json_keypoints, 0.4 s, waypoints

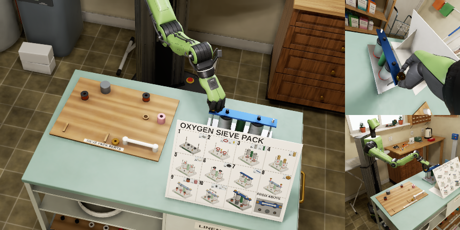R 712 -89 153, 0 0 -100, 99 17 0, 13, tips 11 28 125, 20 65 126, 7 45 70, -10 42 62. Base. Camera 1708 -687 1500, -58 25 -78, 35 94 4
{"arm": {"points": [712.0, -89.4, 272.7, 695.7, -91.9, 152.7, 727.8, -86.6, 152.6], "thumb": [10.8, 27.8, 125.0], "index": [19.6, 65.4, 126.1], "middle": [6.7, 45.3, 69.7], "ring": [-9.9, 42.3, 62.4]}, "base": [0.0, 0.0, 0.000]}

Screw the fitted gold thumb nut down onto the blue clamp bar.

{"arm": {"points": [711.4, -89.3, 272.8, 693.2, -92.4, 152.8, 729.4, -86.5, 152.7], "thumb": [17.4, 24.1, 124.7], "index": [14.0, 69.7, 125.7], "middle": [6.6, 45.2, 68.9], "ring": [-9.9, 42.3, 61.6]}, "base": [0.0, 0.0, -0.001]}
